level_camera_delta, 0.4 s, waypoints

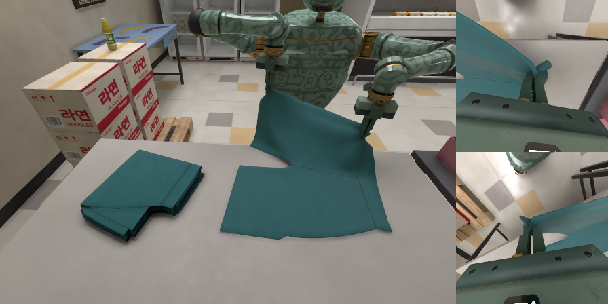R 160 377 845, -1 100 -5, 92 -1 -40, 6. L 473 461 643, -1 100 -5, 95 0 -31, 4. Base. Camera 1387, -1 65 76, 100 2 0

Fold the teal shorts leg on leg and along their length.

R489460463503500499499 L494481481503500499497 B500500500
